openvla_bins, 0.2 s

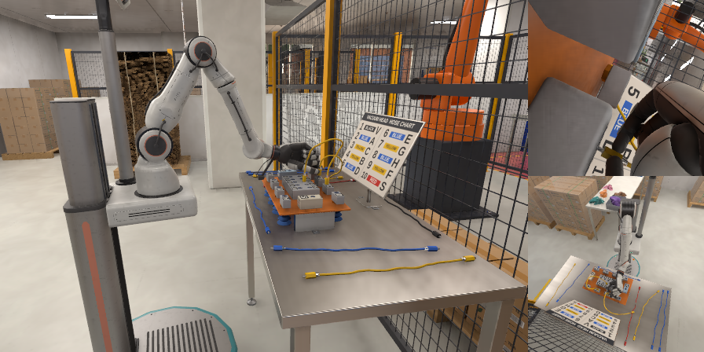R 237 -21 1302, 83 40 -40, 51 -22 83, 0, tips 25 53 154, 26 81 157, 9 65 88, -14 61 79, -31 60 72. Base. Camera 1368, -1 -96 -28

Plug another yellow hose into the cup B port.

128 130 129 128 128 128 0 129 132 126 129 124 126 128 127 129 128 128 128 128 128 128 128 128 128
